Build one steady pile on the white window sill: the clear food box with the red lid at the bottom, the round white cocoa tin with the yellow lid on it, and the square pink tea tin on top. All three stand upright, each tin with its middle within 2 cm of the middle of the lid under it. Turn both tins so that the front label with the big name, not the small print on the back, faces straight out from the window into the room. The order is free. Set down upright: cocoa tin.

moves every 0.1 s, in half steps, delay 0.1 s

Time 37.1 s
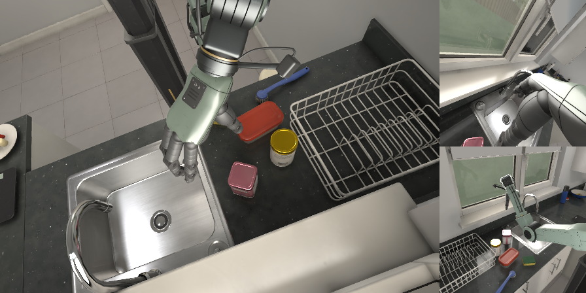C564 R477605297500600491428494431115t519487648i527625649m505626650r484626645e474608386

hold
R503504507498496502500
R507514516495492505500
R512526529492484509500
R516536540490476510500
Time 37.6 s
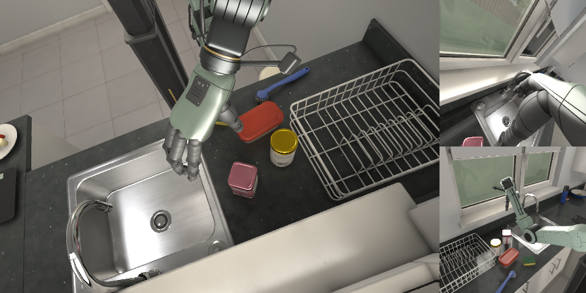C564 R478607299498599489432490428115t519487648i527625649m505626650r484626645e475611388

R519546547487472512500
R520550551485472513500
R520554553483470513500
R521556555483468511500
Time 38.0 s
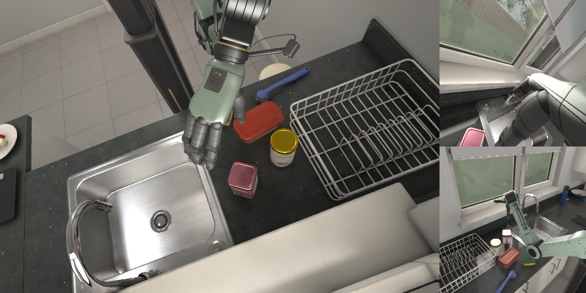C564 R482617309492597477451476417115t519487648i527625649m505626650r484626645e474629402

R520556559486468507500
R522558562489466506500
R521564564489466506500
R521566564491466504500
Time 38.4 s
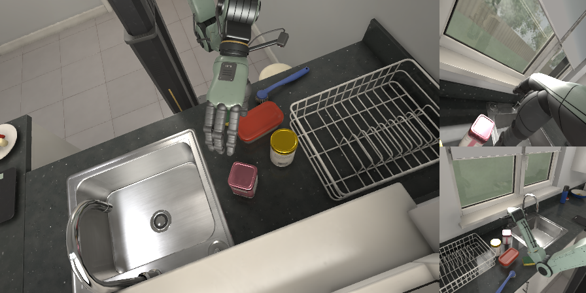C564 R487630322494593464476464410115t519487648i527625649m505626650r484626645e467646424

R525568567494464501500
R526572569498462500500
R524574570502462500500
R526574571504462501500
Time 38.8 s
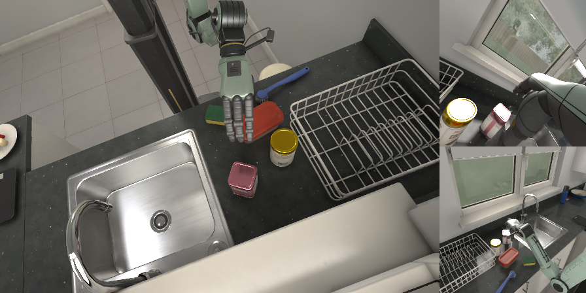C564 R494648339504592460506460409115t519487648i527625649m505626650r484626645e453657452

R526574571506464501500
R526576571506464501500
R525572567506464501500
R524566560506468501500
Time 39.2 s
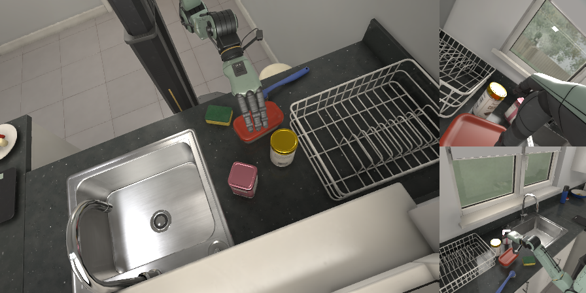C564 R499662354512593464529463412115t519487648i527625649m505626650r484626645e446659466

R519554547506474501500
R514538531504482501500
R507520516502490500500
R503508507502496500500
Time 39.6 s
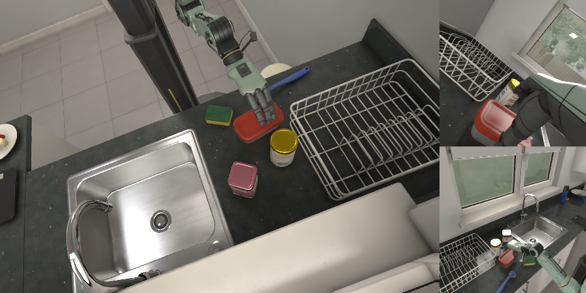C564 R503672363516594469545465418115t519487648i527625649m505626650r484626645e440659476

hold
hold
R498502498
R493512494
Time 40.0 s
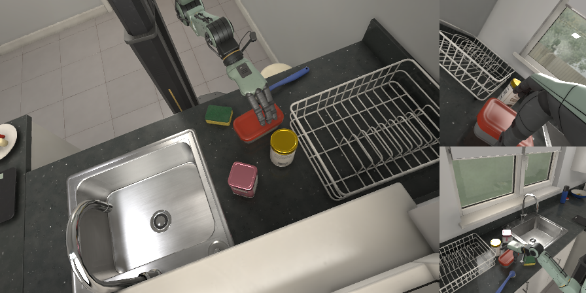C564 R503673364516594470545466417115t519487648i527625649m505626650r484626645e441659476

R489522492
R492536488
R497548485
R501550484
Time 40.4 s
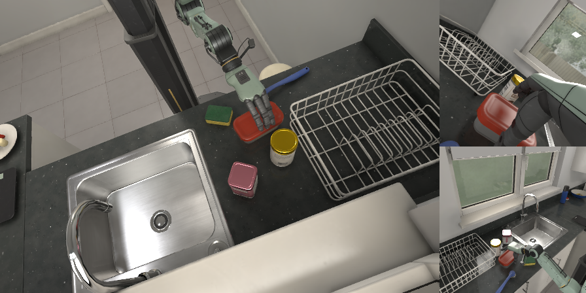C564 R502679361516594470545466417115t519487648i527625649m505626650r484626645e441659477

R507546485
R506536489
R504524493t500502501i500498501m500498500r500498500
R500512498i500499500m500499500r500497500
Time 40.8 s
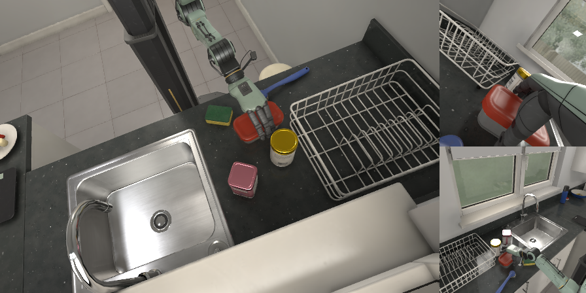C564 R503688358516594470545466417115t519487648i527625649m505626650r484626645e441659476

R500504502t500507502i500496501m500498500r500497500
R499500504t500501500i500499500m500498500
hold
hold
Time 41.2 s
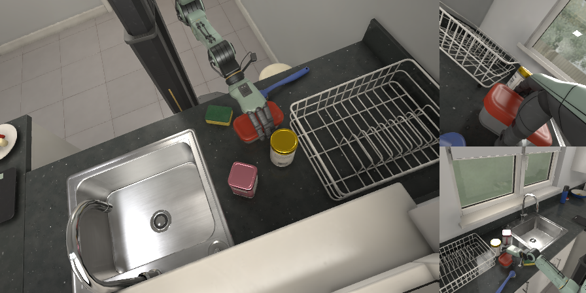C564 R503689359516594470545466417112t519491649i527622650m505623650r484623645e441659476

Rt500502500i500498500m500498500r500498500
R500500500t500506500i500494500m500495500r500495500
Rt500510500i500491500m500492500r500492500
Rt500511500i500490500m500490500r500490500
Rt500511500i500490500m500489500r500489500
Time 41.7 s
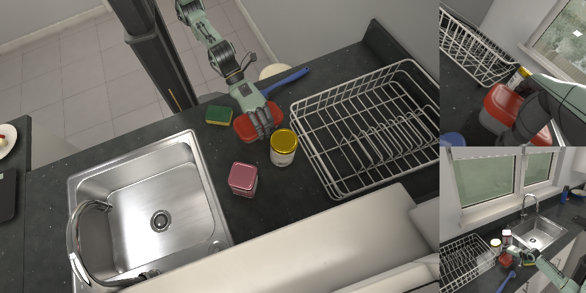C564 R503689359516594470545466417101t520497649i527616650m505618650r484618645e441659476

Rt500502500i500499500m500489500r500489500
Ri500501500m500489500r500501500
Rt499509501i500497501m500501500r500499500
Rt499518501i500492501m500501500
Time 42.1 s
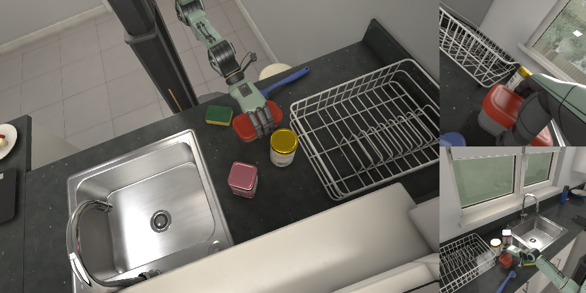C564 R503689359516594470545466417091t520499648i527611650m505607650r484609645e441659476

Rt500525501i500488501m500499500r500497500
Rt500523500m500495500
hold
hold
R500482500
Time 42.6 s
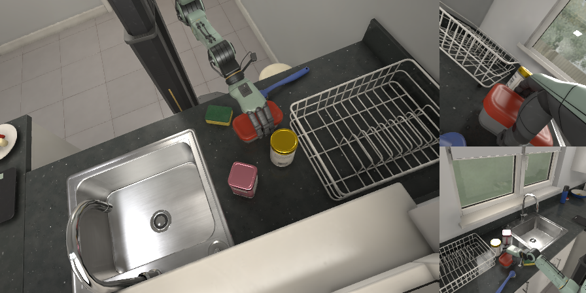C564 R503689359516594470545466417088t520503649i527610650m505609650r484611645e441659476

R500462500
R500438500500502500500
R500418500
R501406496500504500500
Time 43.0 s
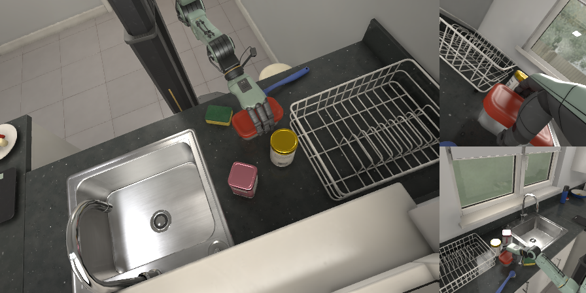C564 R503681359516594470544466417088t520503649i527610650m505609650r484611645e441659475

R502402490500506500500
R503402478
R504406462500504500500
R506420440500506500500
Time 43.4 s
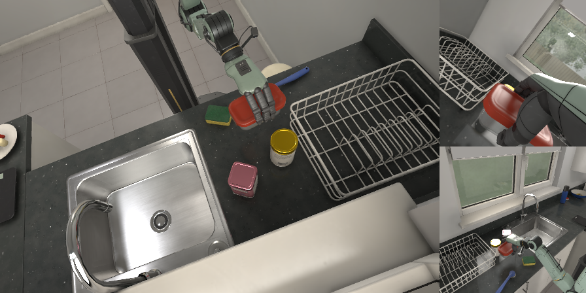C564 R503660356516594469542466416088t520503649i527610650m505609650r484611645e446659465

R510434424
R512450415500504500500
R511462406
R510470404500502500500
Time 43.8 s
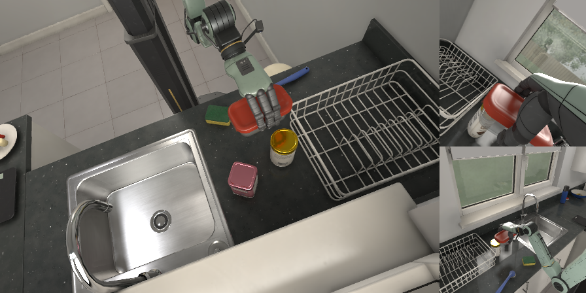C564 R505644338514594469538466414088t520503649i527610650m505609650r484611645e456654438

R512474404500502500500
R512474402498504502500
R512474402
R512474402498504500500
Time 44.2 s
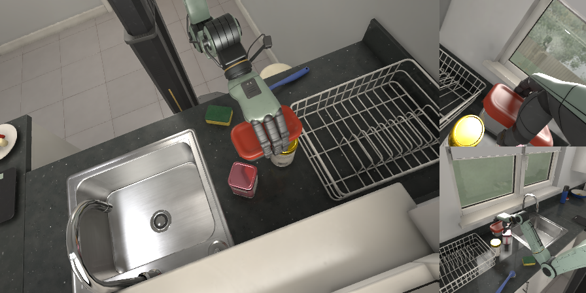C564 R508639318513594470537467413088t520503649i527610650m505609650r484611645e461647424

R510474402
R510474402498504500500
R512476402
R514480403496502499500
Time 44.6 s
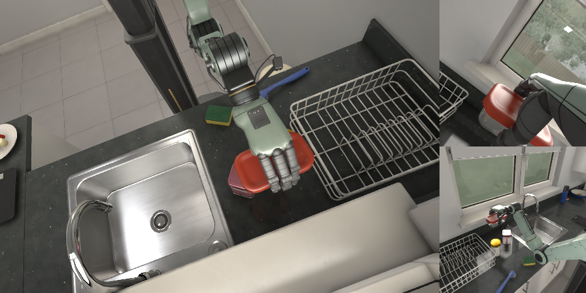C564 R510633296512595470535467412088t520503649i527610650m505609650r484611645e465635407

R514486403496504499500
R515492409
R515496417
R514500425496504499500
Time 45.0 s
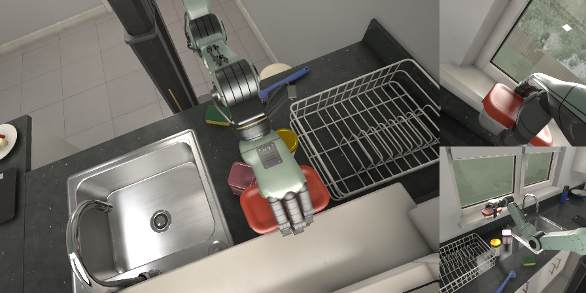C564 R513630275512594469534467412088t520503649i527610650m505609650r484611645e468620392

R514502433
R512504441498502500500
R510504453
R507504467
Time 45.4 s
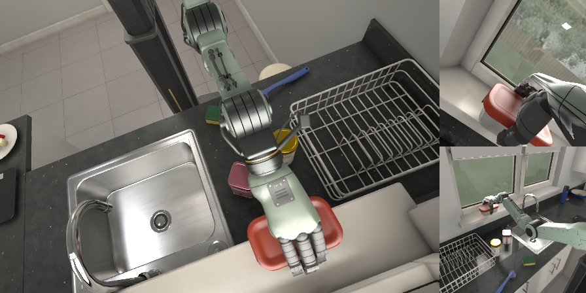C564 R516630259511594469532467411088t520503649i527610650m505609650r484611645e471605382

R503504484
hold
hold
hold
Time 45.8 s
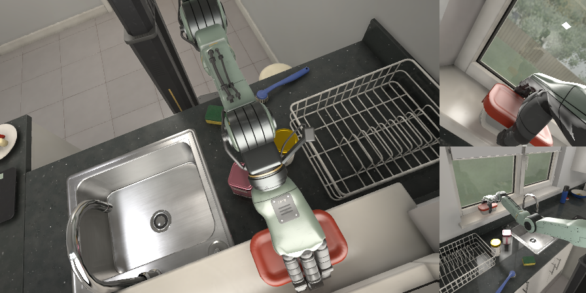C564 R517630254511594468532466411088t520503649i527610650m505609650r484611645e471599379

hold
hold
R500504500
R498508498
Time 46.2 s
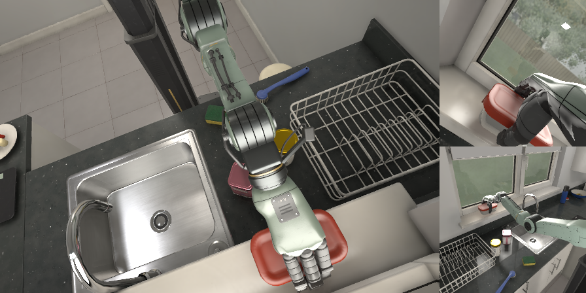C564 R517631254512594468532466411088t520503649i527610650m505609650r484611645e471599380

R498508498
R498508498
R498510500
R498508500
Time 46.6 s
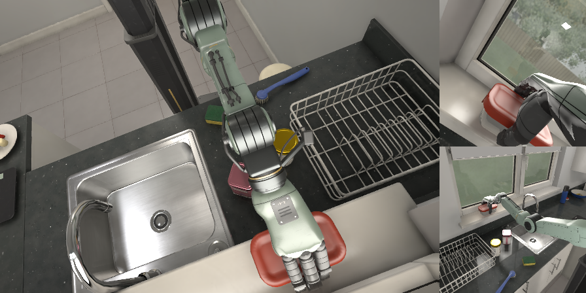C564 R517633254511594468532466411088t520503649i527610650m505609650r484611645e471598379

R500506500
R500504502
R500504502
hold
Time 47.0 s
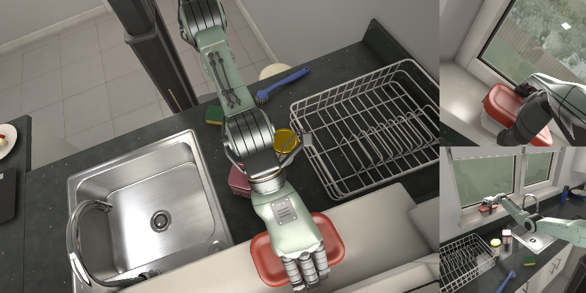C564 R517634254512594468532466411088t520503649i527610650m505609650r484611645e471598379

hold
Rt500513501i499493501m501497500r500497500
Rt500502500i500499500m500499500r500499500
Rt500499500i500501500m500501500r500501500
hold
Rt500500501m500501500r500501500
Rt500499500i500501500m500501500r500502500
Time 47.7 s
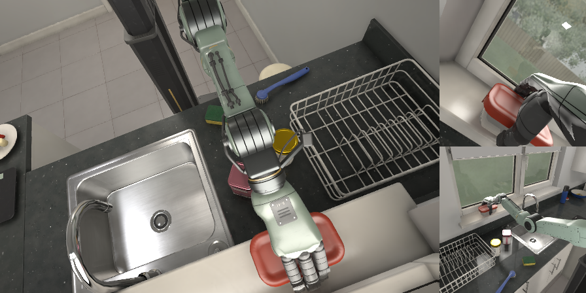C564 R517635254511594468532466411092t520500648i527613650m505611650r484612645e471598379

Rt500497500i500503500m500504500r500504500
R500502500t500492500i500507500m500508500r500507500
Rt500490500i500507501m500510500r500509500
Rt500490499i500510499m500511500r500508500
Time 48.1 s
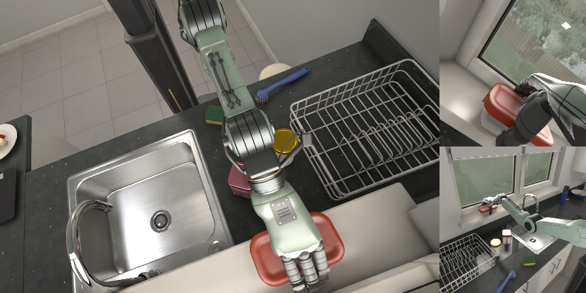C564 R517635254511594468532466411100t520496649i527617650m505615650r484616645e471598379

Ri500505499r500507500
hold
hold
hold
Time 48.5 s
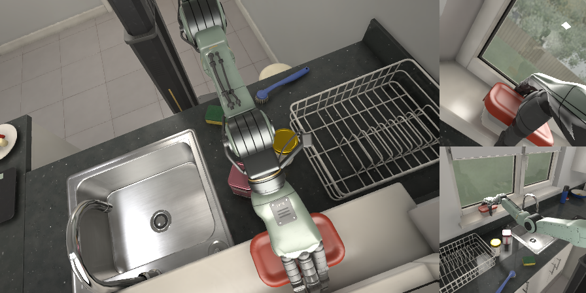C564 R517635254512594468532466411115t520486647i527625649m505625650r483626645e471598379

hold
R502500498
R503500496
hold
hold
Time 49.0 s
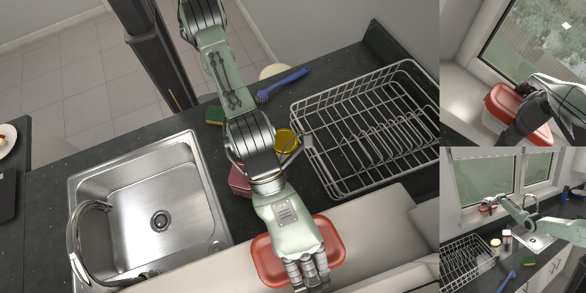C564 R517635253511594468532466411115t520486647i527625649m505626650r483626645e471597379

hold
R496482507
R495464513
R492448519
R491440525
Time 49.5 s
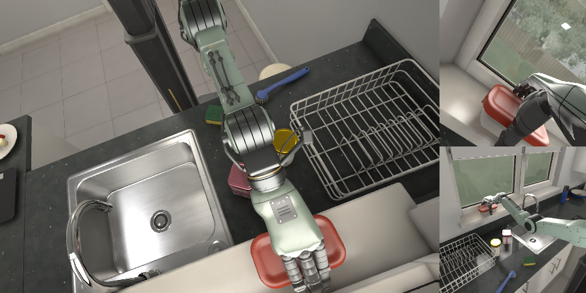C564 R516631254512594468532466411115t520487647i527625649m505626650r483626645e471599380

R486448538
R483458550
R479474559
R475488568
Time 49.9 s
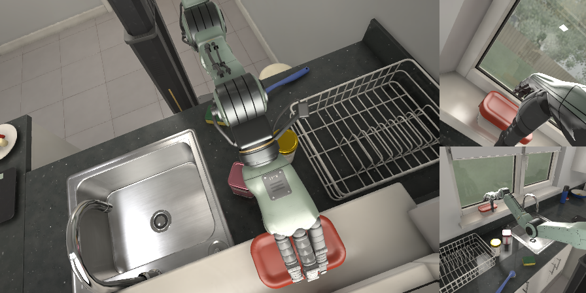C564 R514620263512594468531465412115t520487647i527625649m505626650r483626645e470607383

R474498574502500498500t500501501r500499500
R475510583507498497500
R475522589511496494500i500499501m500499500
R480538588517496489500
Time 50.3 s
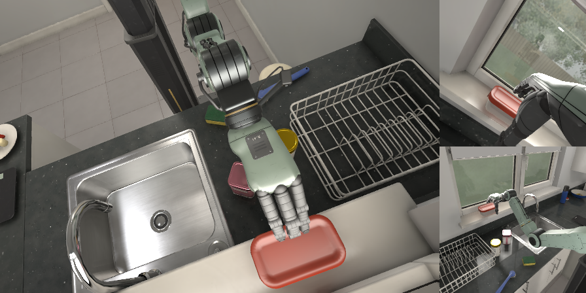C564 R508619279513594469531466411115t520488648i527625649m505626650r483626645e466621392

R485552583522494484500t500501501i500498501m500498500r500499500
R491566574524492481500
R496572567527492477500i500499500m500498500r500498500
R499576561530494476500i500499500
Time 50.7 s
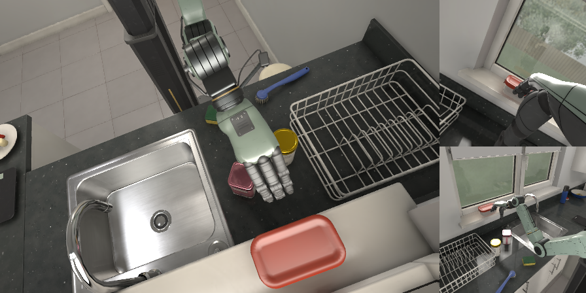C564 R506629298525595482532474409115t520488648i527623650m505624650r484625645e460633402

R500576559530494476500t500501501i500499500
R500576559528496475500t500502501i500499500r500499500
R502574560527498477500t500506502i500496501m500499500r500498500
R501568555525498479500t500501500i500499500m500498500
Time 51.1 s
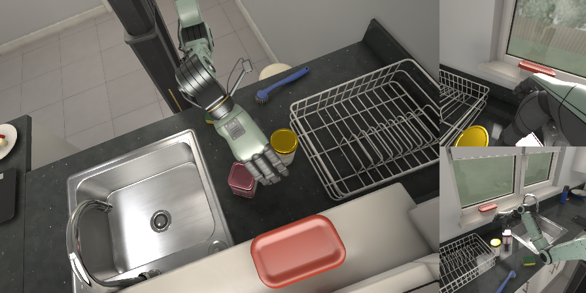C564 R507648314545589505532490406112t520491649i527621650m505623650r484623645e453643415

R500560549521498480500t500504501i500498501m500499500
R500544537515500485500t500498500i500501500m500499500
R499530522512500490500
R500514510i500501499
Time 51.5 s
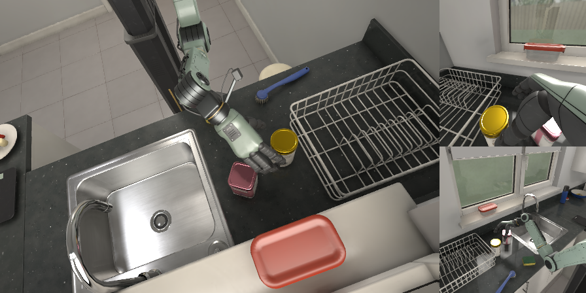C564 R507659325556581518532499405108t520493649i527620651m505621650r484622645e451647422

R500504502
R500500500
hold
R502500502
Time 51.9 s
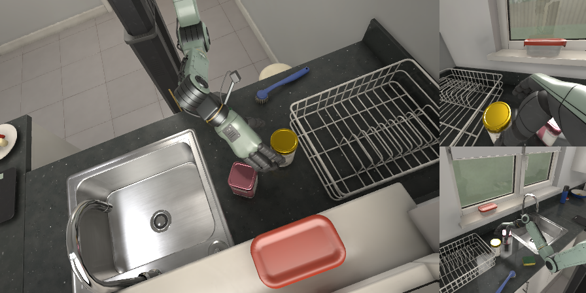C564 R507661325557580519532500405110t520492649i527620650m505621650r484622645e450647422

R507510504
R515522507
R522532511
R528540512
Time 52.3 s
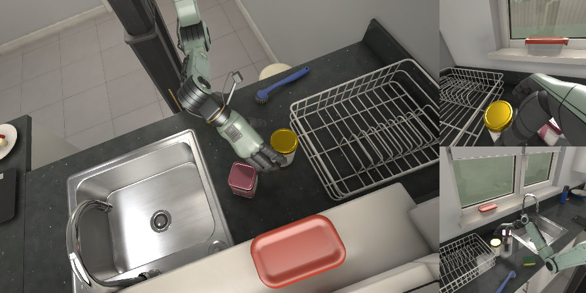C564 R509663326557580520532500405110t520492649i527621650m505621650r484622645e451648423

R530542512
R529540510
R523532509
R515524505
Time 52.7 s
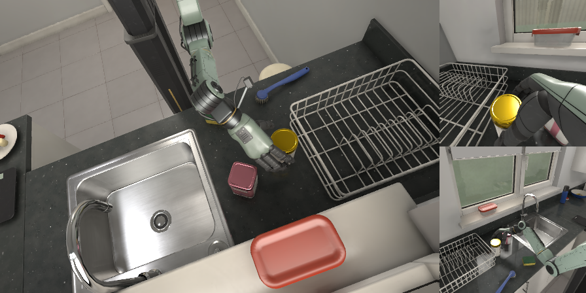C564 R515672329557580520532500405110t520492649i527621650m505621650r484622645e453650427

R507512504
hold
hold
Rt499502500i500498500m500499500r500498500
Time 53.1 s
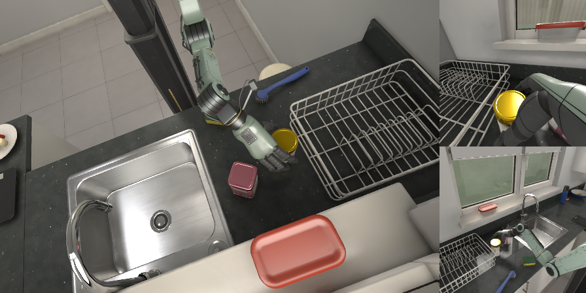C564 R518675330557580519532500405110t520492649i527621650m505621650r484622645e453650428

R500500500t499503500i500497500m500496500r500496500
Rt500505501i500497501m500499500
Rt500501500i500499500r500499500
Rt500502500i500498500m500497500r500498500
Rt500504500i500495500m500493500r500495500
Rt500508500i500492500m500490500r500491500
Rt500510500i500490500m500490500r500490500
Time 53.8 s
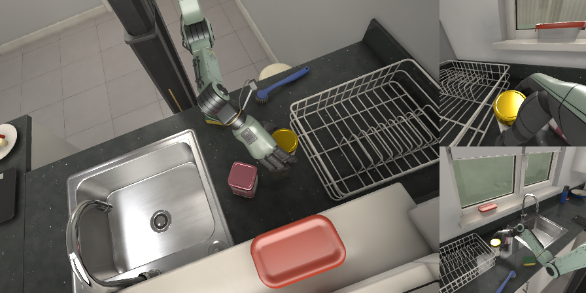C564 R517675329557580519532500405099t520497649i527615650m505616650r484616645e453650428

Rt500509500i500489500m500489500r500489500
Rt500509500i500489500m500489500r500489500
Rt500509500i500501500m500489500r500489500
Rt500508500m500494500r500495500
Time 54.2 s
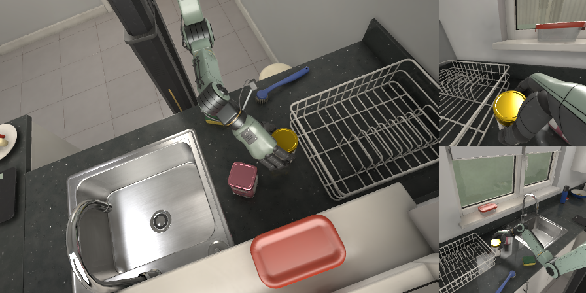C564 R518675329557580519532500405075t520509649i527603650m505603650r484603645e453650428

Rt500503500i500497500m500499500r500498500
Rt500511500i500489500m500497499
Rt501518498i500485499m500494498
Ri500489499
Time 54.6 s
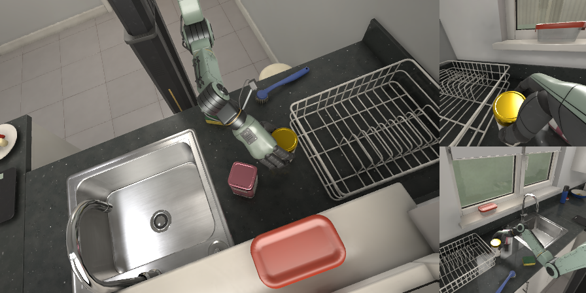C564 R517675330557580519532500405072t520510649i527602650m505601650r484597645e453650428

Rt501520498i500488499m500492499r500498500
Rr500497500
hold
R500496500
R500482500
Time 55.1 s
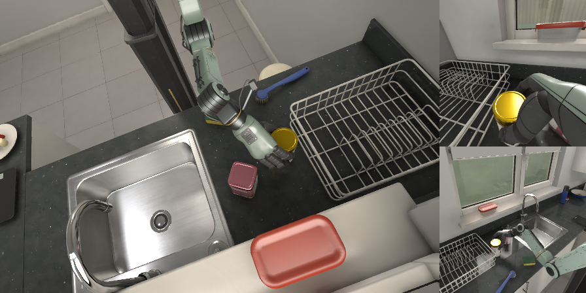C564 R518675330557580519532500405070t519511649i527600650m505600650r484595645e453650428

R500462498
R499436496
R497414495500502500500
R495400487500504500500
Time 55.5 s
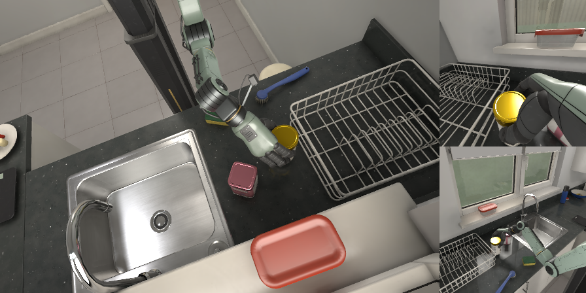C564 R518668329557580519532500405070t519511649i527600650m505600650r484594645e454649426

R492396478500506500500
R490400467500510500500
R489404457500512500500
R486408448500516500500
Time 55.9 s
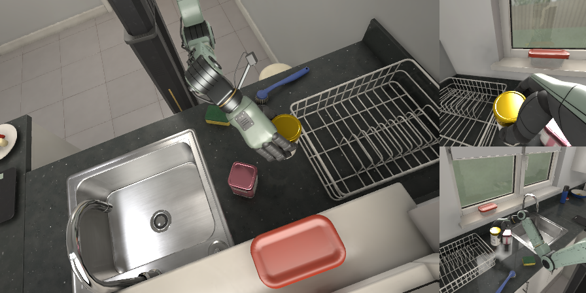C564 R516646324558580516526500404070t519511649i527600650m505600650r484594645e455644417

R485414444500518500500
R484416439500518500500
R483416435500520500500
R483420433500522500500
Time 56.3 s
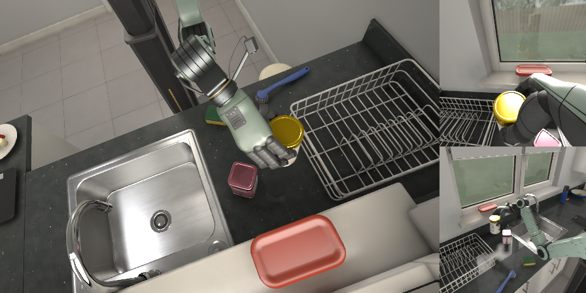C564 R513624309560580507512501401070t519511649i527600650m505600650r484594645e458631400

R485422434498522500500
R488428428498520500500
R492434421498522500500
R498446412498522500500
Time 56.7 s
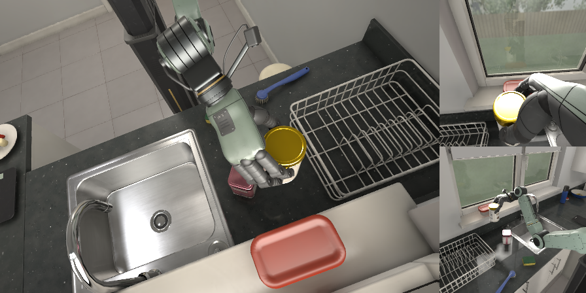C564 R510608292560580498495501400070t519511649i527600650m505600650r484594645e460617388

R503456409498522500500t503520498i499488499m501492499
R509470410498522502500
R512480413498520502500
R513490419498518500500
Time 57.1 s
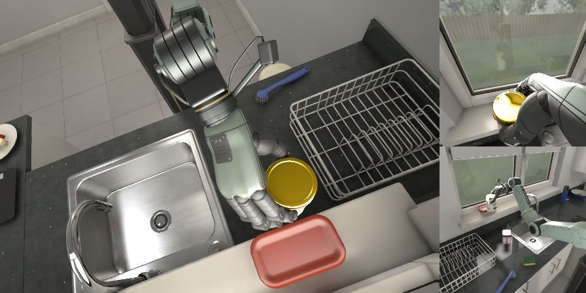C564 R510600274559580489481501402070t520511649i527600650m505600650r484594645e463605380

R513498429498516500500
R513502439498512502500
R512502453498510502500
R509502469496508499500
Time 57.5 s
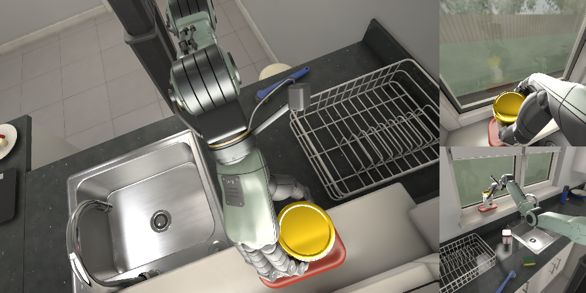C564 R513599257557580484471501404070t520511649i527600650m505600650r484594645e467588374

R505500487
hold
hold
hold
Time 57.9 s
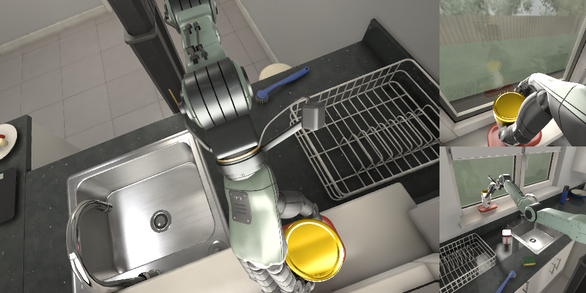C564 R514600253557580481468500405070t520511649i527600650m505600650r484594645e468584373

R498500502t501521499
R498504502500500502500
R497506504
R499508504500500502500
